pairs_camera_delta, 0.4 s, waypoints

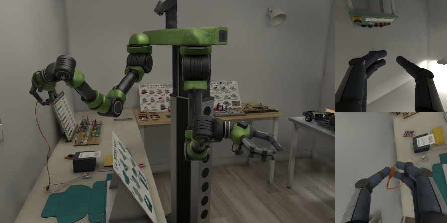R -537 -49 1171, -37 61 70, 93 29 25, 6, tips 0 -9 145, 12 18 147, -12 10 145. L 317 117 816, 64 38 -67, 77 -37 52, 21, tips 0 20 145, 12 -18 146, -12 -19 146. Base. Camera 672, -1 -97 -24

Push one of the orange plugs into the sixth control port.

R: position x=+0 y=+0 z=+1 rotation rx=+0.3 ry=+0.5 rz=+0.0 grip=-6 thumb thumb_x=+0 thumb_y=+11 thumb_z=-5 middle middle_x=+0 middle_y=-20 middle_z=-10 | L: position x=+1 y=+0 z=+0 | base forward=+0 left=+0 turn_left=+0.0
